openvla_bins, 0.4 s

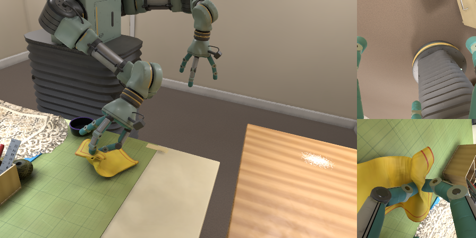R -214 82 712, -54 83 -13, -79 -55 -26, 69, tips 0 -5 145, 11 7 146, -95 55 130. L 69 -170 1090, -11 86 51, -29 46 -84, 142, tips 0 82 147, 71 -41 147, -71 -41 147. Camera 1273, 10 -86 -50

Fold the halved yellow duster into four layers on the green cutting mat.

133 126 134 115 126 139 98 128 128 128 128 128 128 128 128 128 128 128 128 128 128 128 255 128 128 128 128 128 128 128 128 128
